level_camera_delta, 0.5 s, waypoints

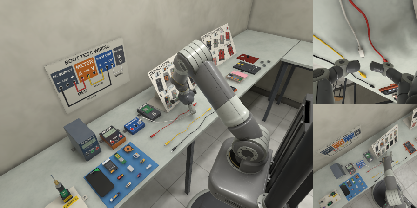R 180 857 980, 32 93 16, -18 -11 98, 19, tips 0 -22 157, 30 123 158, 0 20 160, -30 123 159. Base. Camera 1721, -4 63 77, 100 6 0

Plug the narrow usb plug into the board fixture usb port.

R500492499504501486501t500499500i500501499m500501500r500502499 B500500500
